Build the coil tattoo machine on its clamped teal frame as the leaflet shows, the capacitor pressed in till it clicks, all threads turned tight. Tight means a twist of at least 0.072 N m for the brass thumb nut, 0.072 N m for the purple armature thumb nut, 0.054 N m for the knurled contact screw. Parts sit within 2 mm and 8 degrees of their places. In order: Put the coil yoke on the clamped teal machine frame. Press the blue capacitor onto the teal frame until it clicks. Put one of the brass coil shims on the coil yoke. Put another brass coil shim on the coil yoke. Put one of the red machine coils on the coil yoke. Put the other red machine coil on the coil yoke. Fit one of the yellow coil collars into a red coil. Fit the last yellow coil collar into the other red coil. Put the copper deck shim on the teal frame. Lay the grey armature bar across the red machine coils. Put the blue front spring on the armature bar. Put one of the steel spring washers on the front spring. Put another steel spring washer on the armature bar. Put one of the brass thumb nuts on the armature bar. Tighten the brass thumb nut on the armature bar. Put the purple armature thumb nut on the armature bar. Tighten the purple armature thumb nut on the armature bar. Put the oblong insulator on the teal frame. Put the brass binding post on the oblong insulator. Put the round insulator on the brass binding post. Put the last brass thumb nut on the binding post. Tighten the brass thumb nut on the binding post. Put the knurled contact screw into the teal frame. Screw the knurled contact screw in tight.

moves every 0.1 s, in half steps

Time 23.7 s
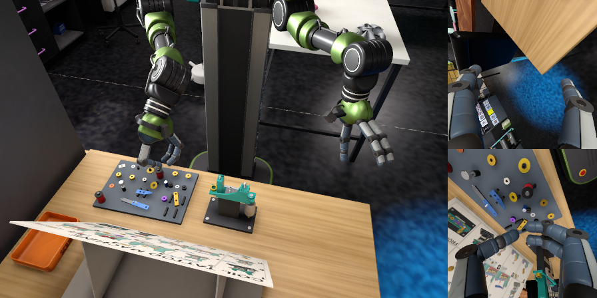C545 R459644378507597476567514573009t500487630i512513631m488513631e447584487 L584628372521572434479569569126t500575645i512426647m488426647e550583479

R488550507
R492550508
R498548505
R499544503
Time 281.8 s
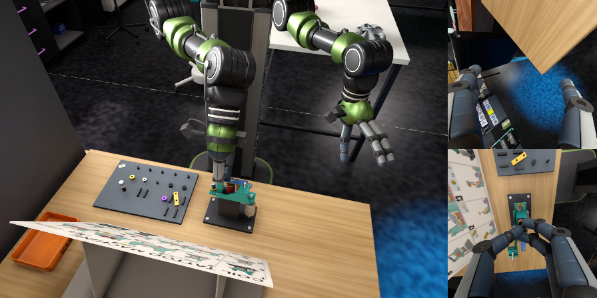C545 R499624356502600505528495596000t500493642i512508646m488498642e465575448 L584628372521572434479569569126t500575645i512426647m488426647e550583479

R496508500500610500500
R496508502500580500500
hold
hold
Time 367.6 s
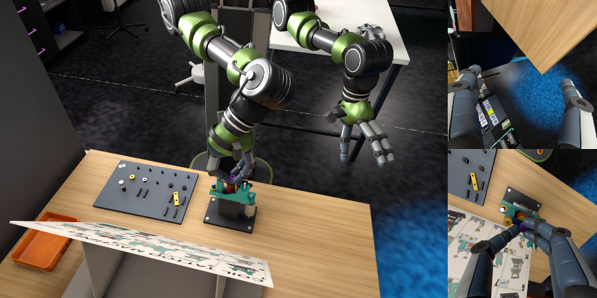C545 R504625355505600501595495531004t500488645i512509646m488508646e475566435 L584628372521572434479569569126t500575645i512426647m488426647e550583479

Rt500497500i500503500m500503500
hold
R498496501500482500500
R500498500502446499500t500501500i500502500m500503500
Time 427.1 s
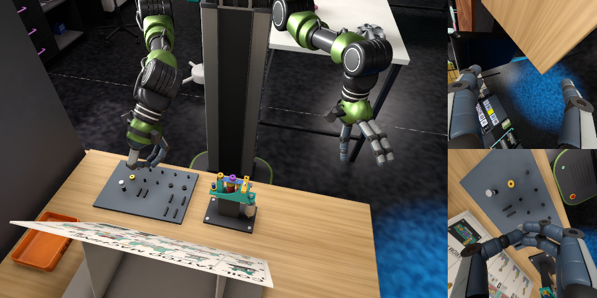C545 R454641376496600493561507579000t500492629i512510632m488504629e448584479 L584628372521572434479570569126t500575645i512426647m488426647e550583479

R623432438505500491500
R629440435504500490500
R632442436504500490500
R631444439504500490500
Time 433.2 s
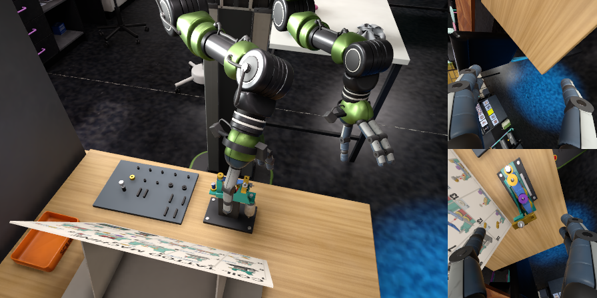C545 R512621347512599499561494579121t500430646i512568647m488568647e474567437 L584628372521572434479569569126t500575645i512426647m488426647e550583479

R453514522501502502500t500511499i500490499m500490499
R446518527t500511499i500490499m500490499
R446518527501502502500t500511500i500490500m500490500
R446518527501502502500t500512500i500489500m500488500
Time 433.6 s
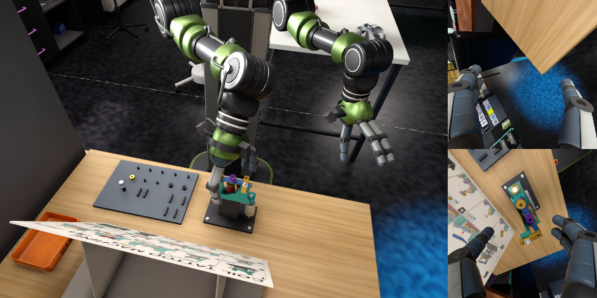C545 R504624351511599499562494578094t500445645i512555647m488555647e469571442 L584628372521572434479569569126t500575645i512426647m488426647e550583479

R445518525t500513500i500488500m500488500
R445518525501502502500t500512500i500489500m500489500
R446518527501502502500t500512500i500488500m500488500
R446518527501504502500t500512500i500488500m500488500
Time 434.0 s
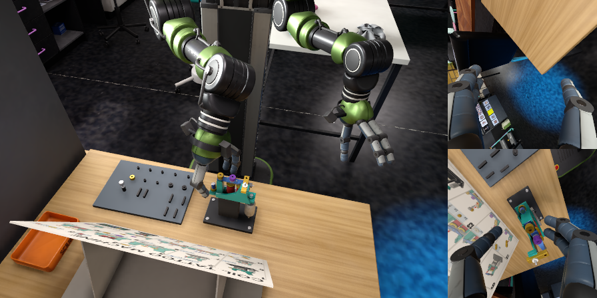C545 R496627354510599499562494578069t500457645i512543647m488543647e464575447 L584628372521572434479569569126t500575645i512426647m488426647e550583479

R446518527t500512500i500488500m500488500
R445518525501504502500t500512500i500488500m500488500
R445518525t500512500i500488500m500488500
R447518524501502502500t500512500i500487500m500488500
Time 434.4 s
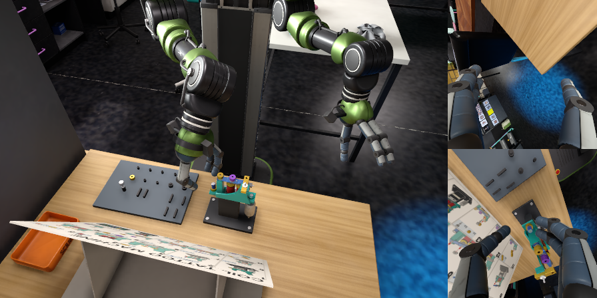C545 R486630358509600500564494576038t500473646i512528647m488528647e460578452 L584628372521572434479569569126t500575645i512426647m488426647e550583479

R446518527501502502500t500507500i500488500m500488500
R448518526501502502500t500504499i500497499m500497499
R446518527501502502500t500503500i500497500m500497500
R446518527503502501500t500502499i500498499m500498499
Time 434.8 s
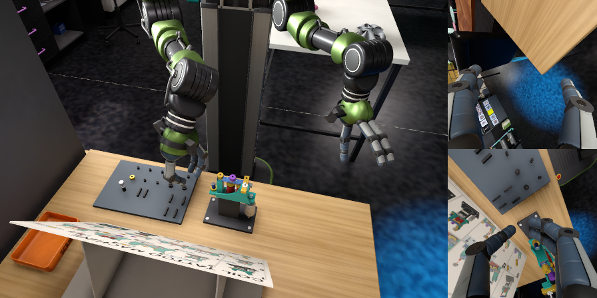C545 R478633362509600500565494576021t500481645i512519647m488519646e456580458 L584628372521572434479569569126t500575645i512426647m488426647e550583479

R445518525501504502500t500505499i500495499m500495499
R445518525t500501500i500499500m500499500
R447518524501504502500t500503500i500498500m500498500
R448518526t500499501i500500501m500500501
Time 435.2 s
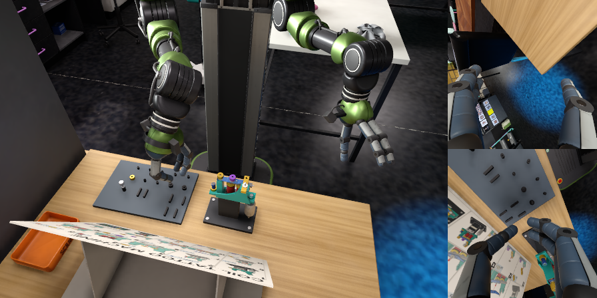C545 R468637366508600501567494574016t500484645i512516646m488516646e453582463 L584628372521572434479569569126t500575645i512426647m488426647e550583479

R448518526502502504500t500502500i500498500m500499500
R446518527502502504500t500499500i500499500
R447518524t500499500
R447518524501502502500
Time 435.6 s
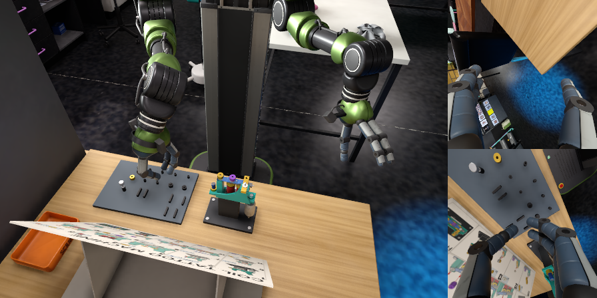C545 R459640370506600501568495573015t500484645i512515646m488516646e451583467 L584628372521572434479569569126t500575645i512426647m488426647e550583479

R448518526501502502500
R448518526501504502500
R446518527
R447518524501502502500
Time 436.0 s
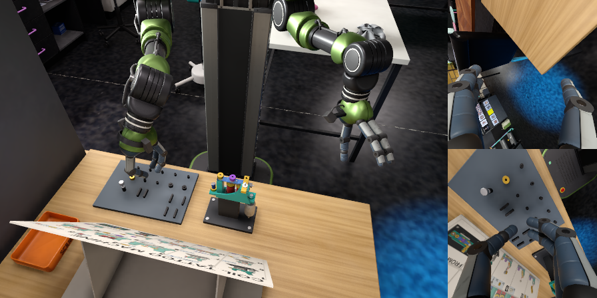C545 R450643374506600502569494572015t500483645i512515646m488516646e449583472 L584628372521572434479569569126t500575645i512426647m488426647e550583479

R447518524501502502500
R448518526
R448518526501504502500
R448520526
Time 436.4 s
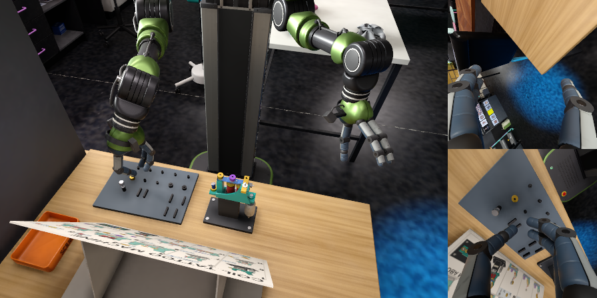C545 R441646378505600503570495571015t500483645i512515646m488516646e448584475 L584628372521572434479569569126t500575645i512426647m488426647e550583479

R452526525501504502500
R456530520501502502500
R469536515
R482538510
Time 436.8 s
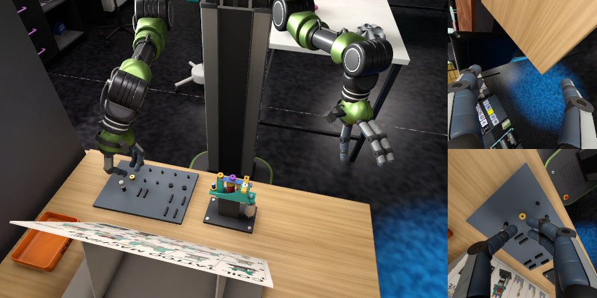C545 R435651381505600503571495570015t500483645i512515646m488516646e447584478 L584628372521572434479569569126t500575645i512426647m488426647e550583479

R493530505
hold
hold
hold
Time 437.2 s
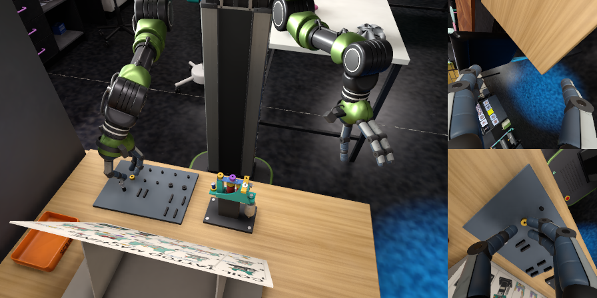C545 R433655382504600503571495570015t500483645i512515646m488516646e447584477 L584628372521572434479569569126t500575645i512426647m488426647e550583479

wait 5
R501500502
hold
hold
R502510504
R503520507501502502500
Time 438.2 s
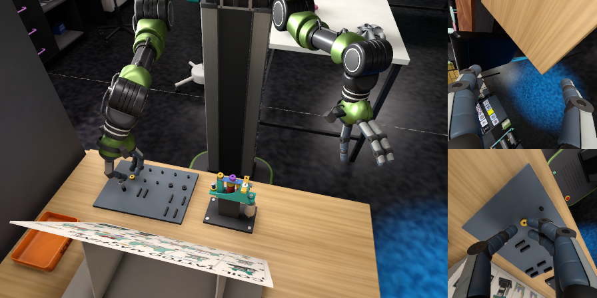C545 R433656382504600503571495570015t500483645i512515646m488516646e447584477 L584628372521572434479569569126t500575645i512426647m488426647e550583479

R503526507
R502522504
R501512502
hold
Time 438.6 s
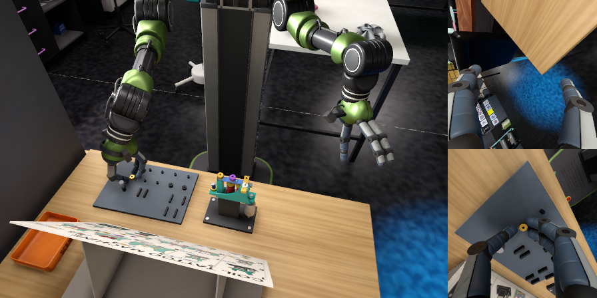C545 R434660382503600504572495570015t500483645i512515646m488516646e447584477 L584628372521572434479569569126t500575645i512426647m488426647e550583479

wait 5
R499500503
Rt500503500i500496500m500497500
Rt500504500i500495500m500496500
R499500503
Rt500504500i500495500m500496500
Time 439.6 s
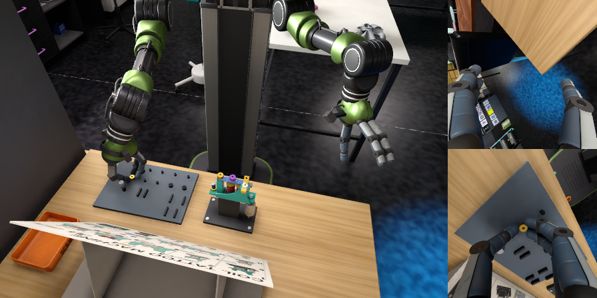C545 R434660383503600504572495570010t500486645i512512647m488513646e447584477 L584628372521572434479569569126t500575645i512426647m488426647e550583479

Rt500504500i500495500m500496500
Rt500502500i500495500m500496500
Rt500499500i500500499m500496500
Rt500502499i500498499m500499500
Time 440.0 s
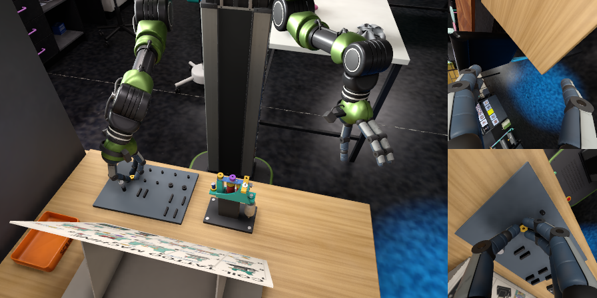C545 R433660383503600504572495570005t500488646i512509647m488509647e447584477 L584628372521572434479569569126t500575645i512426647m488426647e550583479

Rt500505498i500496498m500498499
Ri500497499m500500499
Rt500504499m500499499
Rt500503499
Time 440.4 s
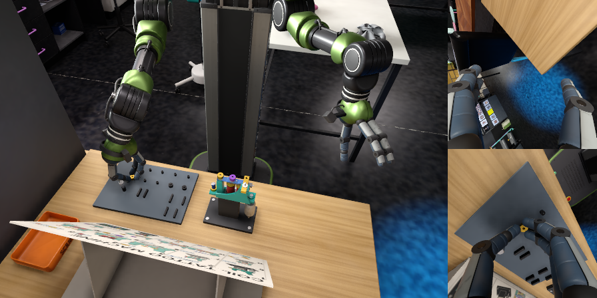C545 R433660383503600504572495570004t500489645i512509647m488510646e447584477 L584628372521572434479569569126t500575645i512426647m488426647e550583479

hold
hold
R498494501
R500486500
R503462501m500498499
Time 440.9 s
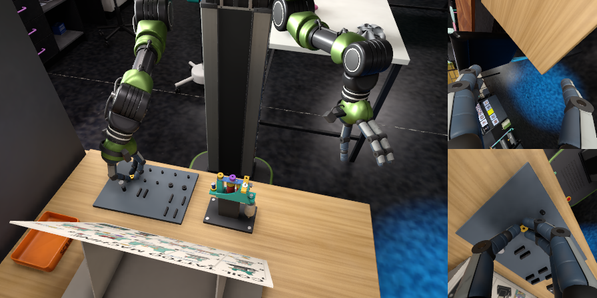C545 R433659382503600504572495570004t500489645i512509647m488510646e447584477 L584628372521572434479569569126t500575645i512426647m488426647e550583479

R510438498500498500500
R534416488500488500500
R563408474500476500500i500497499
R593414459500466500500
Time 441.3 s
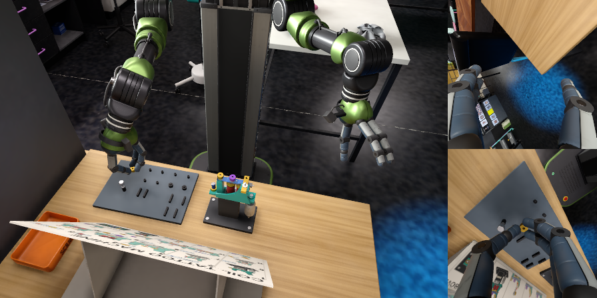C545 R438647380503600504568495574004t500489645i512509647m488510646e447584478 L584628372521572434479570569126t500575645i512426647m488426647e550583479

R614426450500460500500t500504499m500498499
R624436444502458499500i500496499
R627440445501456497500
R627440445501456497500
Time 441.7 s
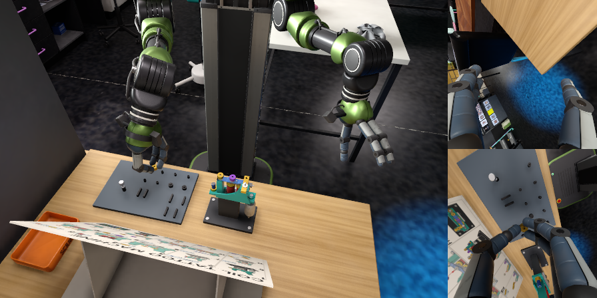C545 R458636371502600505548495587003t500489645i512509647m488510646e450583469 L584628372521572434479569569126t500575645i512426647m488426647e550583479

R627440445499456498500
R627440445499456498500
R627440445499456498500
R627440445501454497500
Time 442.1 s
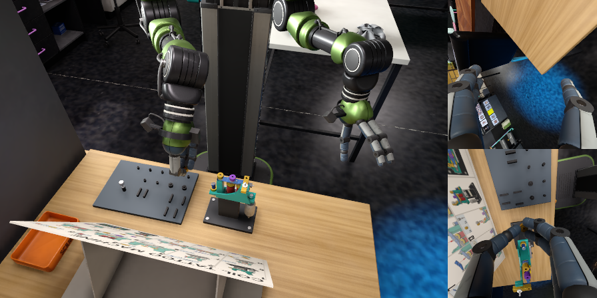C545 R479626362501600505524495597003t500489645i512509647m488510646e456580458 L584628372521572434479569569126t500575645i512426647m488426647e550583479

R627440445501454497500
R624440444499456498500
R621442447499458498500
R604456454499462498500
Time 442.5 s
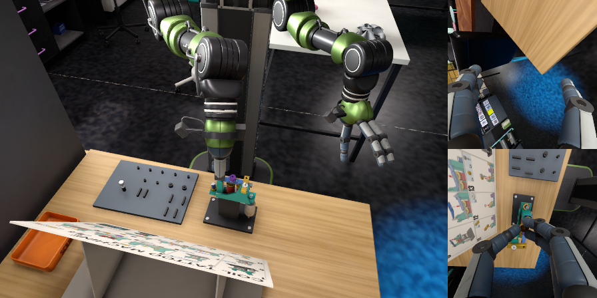C545 R500617352500600506498494600003t500489645i512509647m488510646e465574445 L584628372521572434479569569126t500575645i512426647m488426647e550583479

R583474465499470498500
R552500478499480498500
R527518491
R508520499
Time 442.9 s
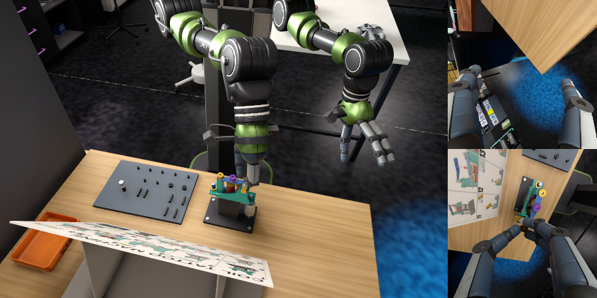C545 R512615347499600506484494599003t500489645i512509647m488510646e471569438 L584628372521572434479569569126t500575645i512426647m488426647e550583479

R501512502
hold
hold
hold
hold
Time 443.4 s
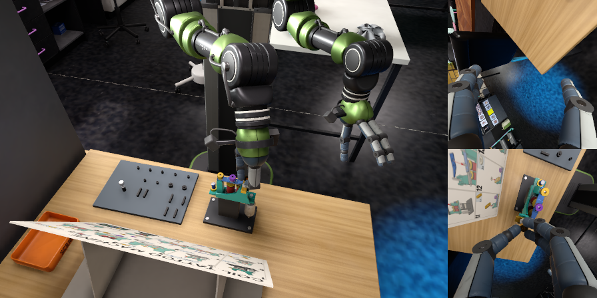C545 R512617347500600506484494599003t500489645i512509647m488510646e471569438 L584628372521572434479569569126t500575645i512426647m488426647e550583479

hold
hold
hold
R495498504
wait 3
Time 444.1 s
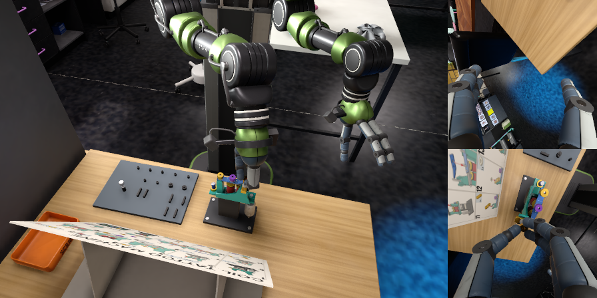C545 R512617347500600506484495599003t500489645i512509647m488510646e470569438 L584628372521572434479569569126t500575645i512426647m488426647e550583479

R496500502493500503500
R495500504490500506500
R495500504490500506500
hold
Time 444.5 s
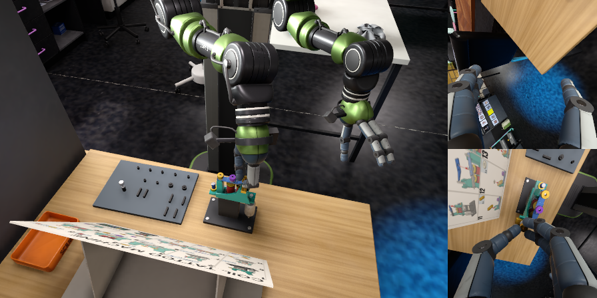C545 R511617347497600501484499599003t500489645i512509647m488510646e470570440 L584628372521572434479569569126t500575645i512426647m488426647e550583479

hold
hold
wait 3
R499500503
R499502503
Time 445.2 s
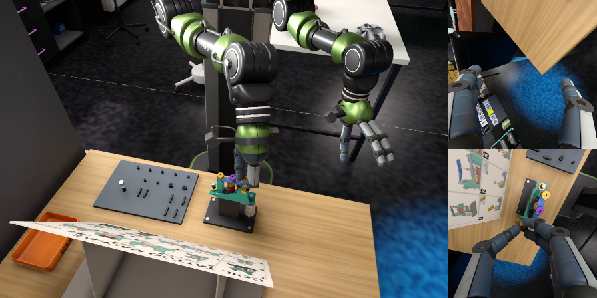C545 R511617347497600500484499599003t500489645i512509647m488510646e470570441 L584628372521572434479569569126t500575645i512426647m488426647e550583479

R499504503
R499504503
R499506503
R499506503
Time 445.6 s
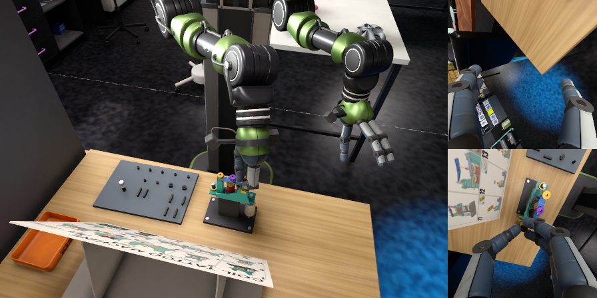C545 R511618347496600500484499599003t500489645i512509647m488510646e470570441 L584628372521572434479569569126t500575645i512426647m488426647e550583479

hold
hold
hold
R496502502505546496500t500507497i500494497m500496499
R494502502508594492500t500511495i500490496m500493498
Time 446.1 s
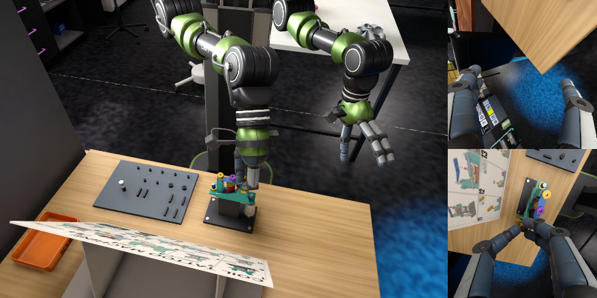C545 R511619347497600501489498599003t500489645i512508647m488509646e471570440 L584628372521572434479569569126t500575645i512426647m488426647e550583479

R493502503508630492500t500512494i500490496
R493502505503642497500t500512494m500492497
R493502505500646500500m500493497
R496500506498646501500m500492497
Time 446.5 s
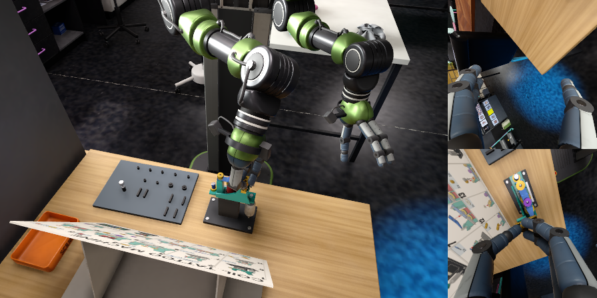C545 R511619347504600504562494578000t500490644i512507646m488508646e476564434 L584628372521572434479569569126t500575645i512426647m488426647e550583479

R497500508499646503500i500491496m500493497
R499500507501646502500
R499500507501646502500
R499500507501638502500t500509497i500493497m500496498
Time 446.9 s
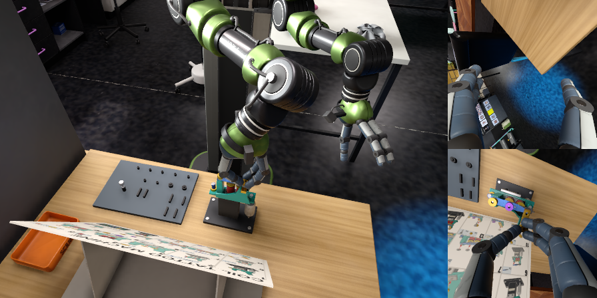C545 R510619348506600500600494506000t500490644i512507646m488506645e482553424 L584628372521572434479570569126t500575645i512426647m488426647e550583479

R499498507501598502500t500503499i500498499m500499500
Rt500499500i500501500m500501500
R497496503t500498499i500502500m500503500
R499494503502496499500t500497500i500503500m500503500
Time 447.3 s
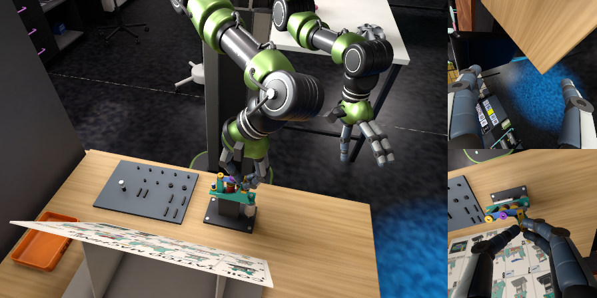C545 R510619348504600497593495464003t500488645i512508646m488508646e484546418 L584628372521572434479569569126t500575645i512426647m488426647e550583479

R498496501501452497500t500497500i500504500m500504500
R498496501501406497500
R498498501500370500500
R498498501498354501500t500501500i500503500m500502500
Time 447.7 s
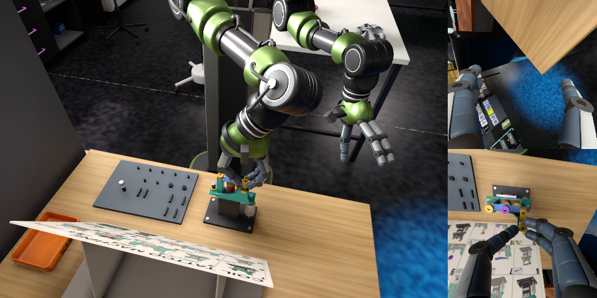C545 R511619348506600500600494495009t500485645i512511646m488511646e482553423 L584628372521572434479569569126t500575645i512426647m488426647e550583479

R498498501498350501500t500500501i500503500
R498498501498348501500m500502501
R498498501498348501500m500502501
R500498500498348501500t500504500i500497500m500498501
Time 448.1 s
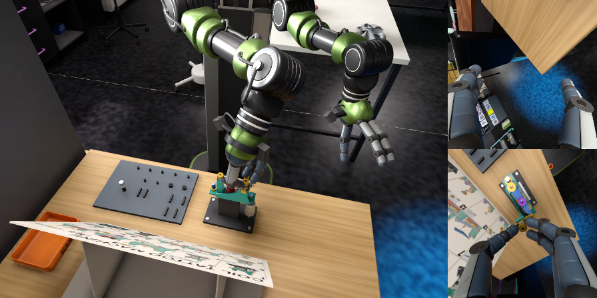C545 R511618347504600506560493580012t500485646i512514646m488514646e476564434 L584628372521572434479569569126t500575645i512426647m488426647e550583479

R500500500498350501500t500505500m500496501
R500500500497358499500t500503500i500496500m500495500
R500502500497400497500t500499500i500496501m500495500
R501502502497446497500i500496501m500499500
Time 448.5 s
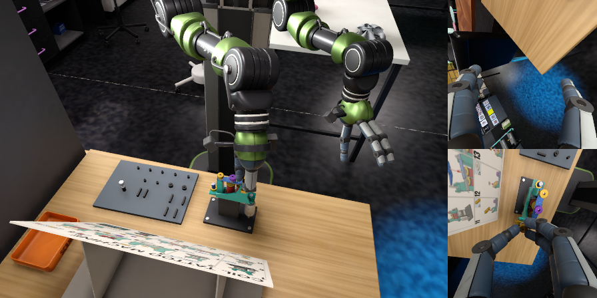C545 R511619347498600506484494599006t500487646i512511646m488510647e470569438 L584628372521572434479569569126t500575645i512426647m488426647e550583479

Ri500495500
R499500503499504498500t500502499i500497499m500498499
R497500503500548500500t500507498i500496498m500495498
R494500502500594500500t500511495i500493496m500491496
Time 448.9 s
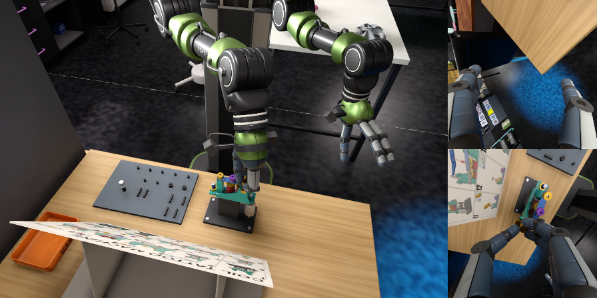C545 R511619347499600505483495598004t500488645i512508647m488509647e470569439 L584628372521572434479569569126t500575645i512426647m488426647e550583479

R494500502500630500500t500512495i500492496m500490496
R495498504500646500500t500512495m500490496
R495498504498650501500m500489496
R496498506498652501500t500511495i500496499
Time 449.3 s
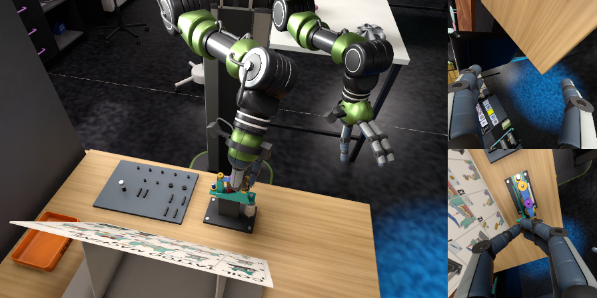C545 R511619347504600505557494582000t500490645i512504645m488508646e476565434 L584628372521572434479569569126t500575645i512426647m488426647e550583479

R498498505499652503500
R499496507499652503500
R499496507501652502500
R499496507501644502500t500508497i500497499m500492497
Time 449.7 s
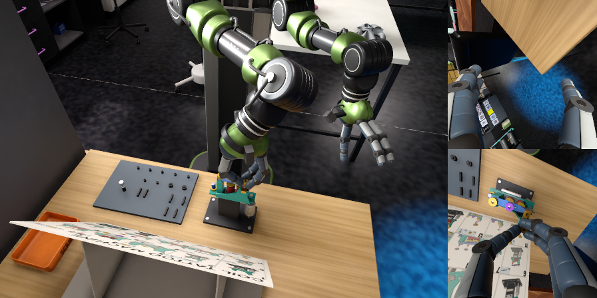C545 R510619348506600499600494508000t500490644i512504645m488508647e482554424 L584628372521572434479570569126t500575645i512426647m488426647e550583479

R498496505503602501500t500503499i500499500m500497499
Rt500499500i500501500m500501500
R499494503t500498500i500502500m500502500
R498494501502496499500t500497500i500504500m500503500
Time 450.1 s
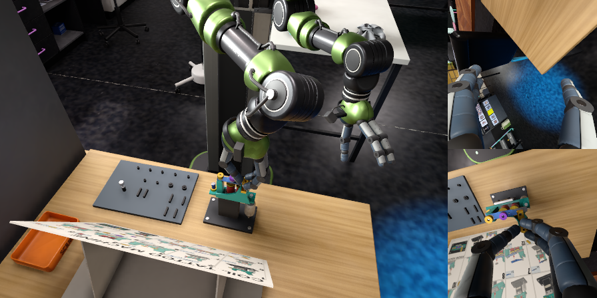C545 R510619348504600498593495464003t500488645i512505645m488510647e484546418 L584628372521572434479569569126t500575645i512426647m488426647e550583479

R498494501501452497500t500497500i500504500m500503500
R497494499499406498500t500497500i500504500
R497496499500370500500t500500499i500504500
R497498499498356501500
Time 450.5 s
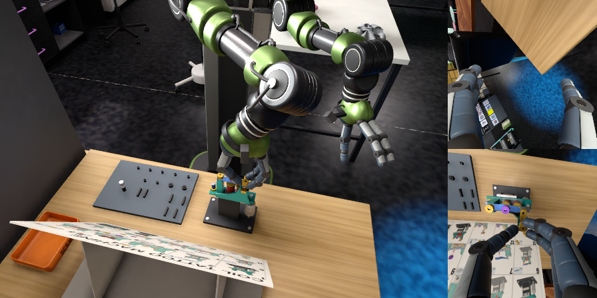C545 R511618348506600500600494505009t500485645i512509645m488513647e482553423 L584628372521572434479569569126t500575645i512426647m488426647e550583479

R498498501499350503500t500501500
R498498501498348501500
R498498501498348501500i500499500
R500500500498350501500t500502501i500499501m500495499
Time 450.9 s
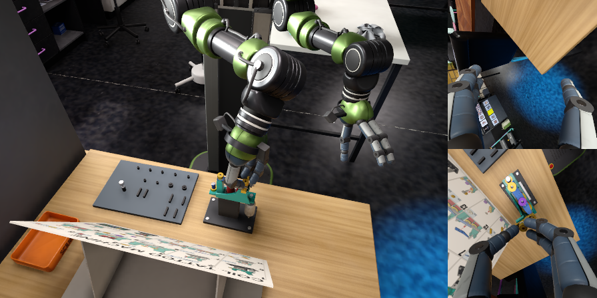C545 R511618347503600505560494580009t500486645i512511645m488513647e476564434 L584628372521572434479569569126t500575645i512426647m488426647e550583479

R501500502498350501500t500503501i500498502m500494500
R503502501497358499500t500503501i500497501
R500502500497398499500t500499500i500495500m500495500
Rt500502499i500499499m500498499
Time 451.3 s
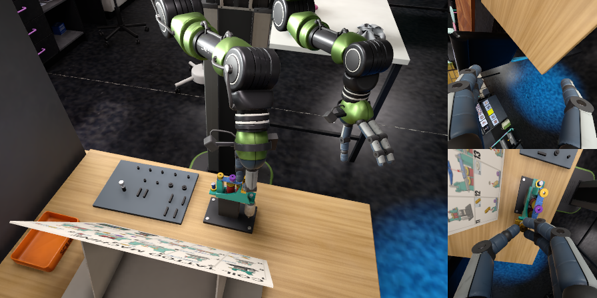C545 R511619347498600505484494599005t500487646i512509647m488508647e471569438 L584628372521572434479569569126t500575645i512426647m488426647e550583479

Rt500506497i500496498m500495498
R496502502501504497500t500511496i500492496m500492496
R496502502501548497500t500513494i500489495m500489495
R494502502501596497500
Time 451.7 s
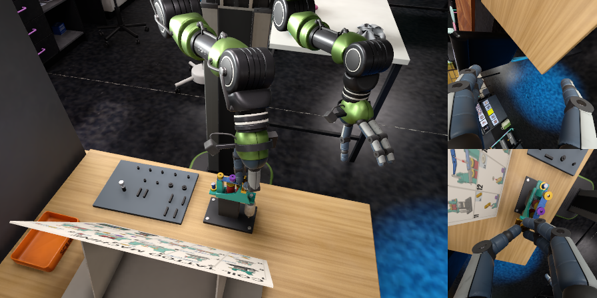C545 R511619347499600505482495598001t500490645i512509646m488507646e470569439 L584628372521572434479569569126t500575645i512426647m488426647e550583479

R493500505502630499500
R493500505500646500500t500510496m500494498
R494500507498650501500i500490496m500496499
R495500509499654503500i500489495m500500501
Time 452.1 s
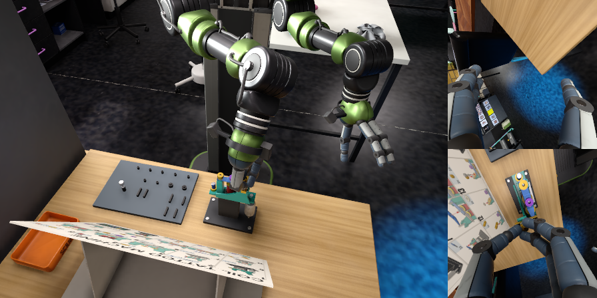C545 R511619347504600505557494582000t500491644i512508646m488501644e476565434 L584628372521572434479569569126t500575645i512426647m488426647e550583479

R497500508501654502500
R497500508501652502500
R499500509501652502500
R499498509501644502500t500508496i500493497
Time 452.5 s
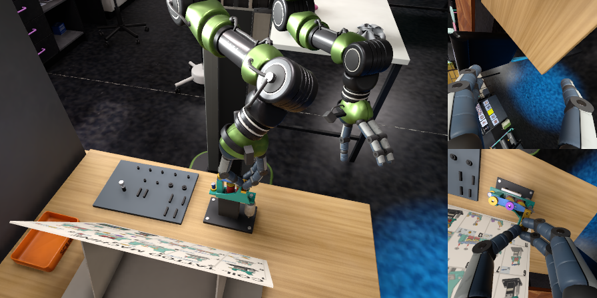C545 R510619347506600499600494508000t500490644i512508646m488501645e482554424 L584628372521572434479570569126t500575645i512426647m488426647e550583479

R499498507503602501500t500503499i500498499
R498498505503554501500t500499500i500501500m500501500
R500498504t500498500i500502500m500503500
Rt500497500i500503500m500504500
